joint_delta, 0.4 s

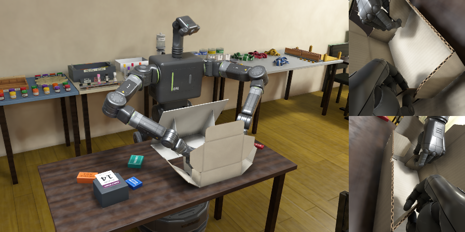R joints 81 50 -108 97 110 -20 -44, 479 -131 30, 13 16 -98, 36 91 20, 0, tips 7 40 104, 20 48 107, 6 45 62, -10 43 56, -22 42 51. L joints 98 22 -126 84 104 -20 -40, 540 43 37, 31 11 -94, -6 99 10, 0, tips 16 -36 106, 20 -50 107, 6 -46 61, -10 -43 56, -22 -42 51. Torso joints 272. Base. Camera 1576 -887 885, -80 45 -40, 48 88 3

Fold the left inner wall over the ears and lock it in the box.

R567549433550408540540501t511509496i502490493m500500500r500500500l500500500 L486499502491503498488500t505479487i504518485m500501501r500500500l501500500 B500500500
